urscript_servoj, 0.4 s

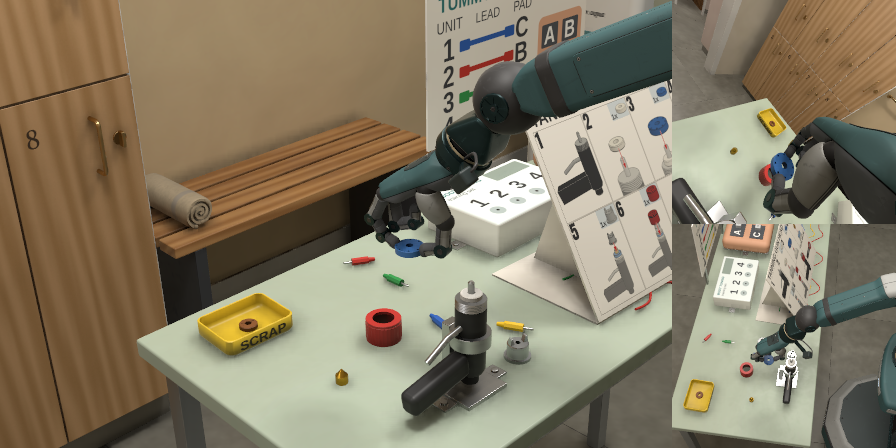R joints -21 6 111 26 0, 543 198 171, 1 0 -100, 94 35 1, 17, tips 17 25 106, 17 68 108, 6 45 63. Torso joints 488. Camera -244 815 704, 75 -49 -44, -57 -82 -5
servoj([-0.3596, 0.1079, 1.9315, 0.4510, 0.0002])
rq_move(211)
set_thumb([0.017, 0.025, 0.106])
set_index([0.017, 0.068, 0.108])
set_middle([0.006, 0.045, 0.063])
set_torso([0.488])

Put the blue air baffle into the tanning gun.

servoj([-0.3409, -0.0734, 2.1669, 0.4008, -0.0030])
rq_move(251)
set_thumb([0.018, 0.027, 0.105])
set_index([0.018, 0.064, 0.106])
set_middle([0.006, 0.044, 0.064])
